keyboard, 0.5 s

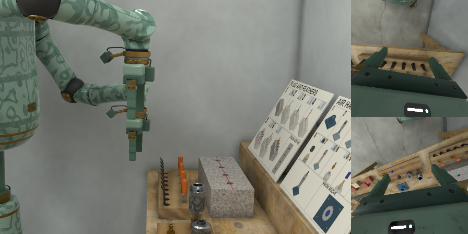R -95 204 1229, 0 100 0, 10 0 100, 110. L -122 405 1586, 0 100 0, 10 0 99, 110. Base. Camera 548, 0 17 98, 100 -3 0

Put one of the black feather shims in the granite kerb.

B 64 -12 -3.5
